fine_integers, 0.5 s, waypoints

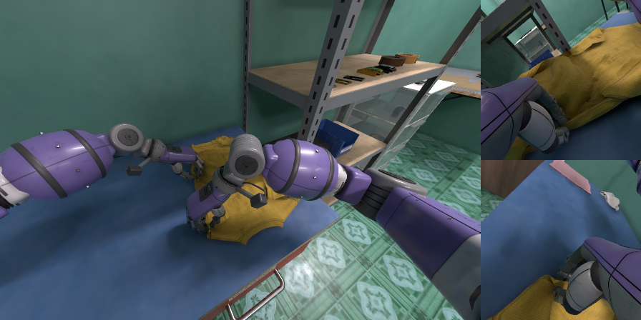R 414 4 795, 1 -5 -100, -2 100 -5, 3, tips 16 43 120, 21 60 124, 4 62 124, -13 61 122. L 596 40 796, 4 -14 -99, -22 96 -14, 3, tips 16 -42 121, 20 -58 123, 4 -62 124, -12 -61 122. Base. Head -14 41. Camera 200 -21 1193, 73 -19 -66, -25 -97 0
41372,398,79472,-291,31287,-745,332,1647,4266,11982,2086,6034,12384,394,6162,12390,-1253,6134,12211,59609,4050,79639,-3539,30908,-2192,285,1614,-4183,12063,2043,-5782,12281,414,-6153,12384,-1224,-6059,12201,0,0,0,-2505,7198

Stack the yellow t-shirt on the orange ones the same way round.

41352,-50,79417,-293,31288,-761,864,1549,3956,12228,2104,5955,12408,394,6104,12449,-1254,5836,12159,59597,3952,79642,-3542,30906,-2186,108,1583,-4107,12132,2046,-5465,12341,416,-5849,12400,-1223,-5604,12203,1,-2,0,-2518,7196
